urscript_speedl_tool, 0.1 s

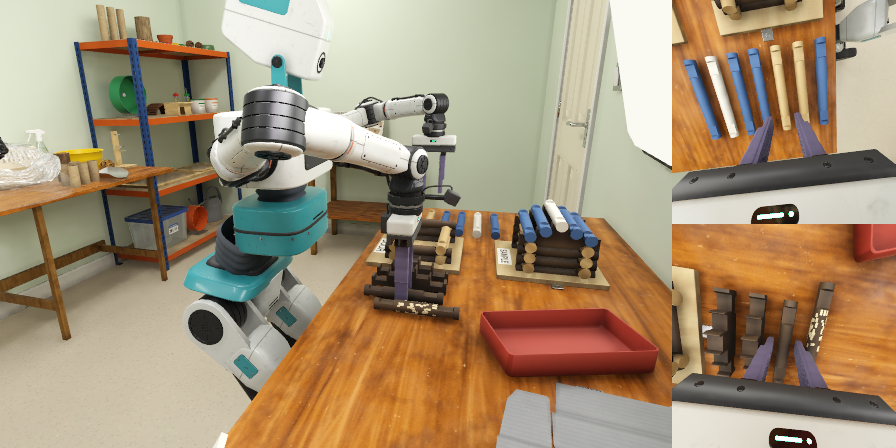R 127 384 789, 0 100 1, -31 1 -95, 39. L 297 297 1336, 0 100 0, -95 0 31, 40. Base. Camera 404, -1 29 96, 100 2 0

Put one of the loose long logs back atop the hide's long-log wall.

speedl(in_tool([-0.001, -0.003, 0.009, 0.00, 0.00, 0.00]), a=5) # right
rq_move(221) # right
speedl(in_tool([0.000, 0.000, 0.000, 0.00, 0.00, 0.00]), a=5) # left
rq_move(176) # left
set_base([0.000, 0.000, 0.00])
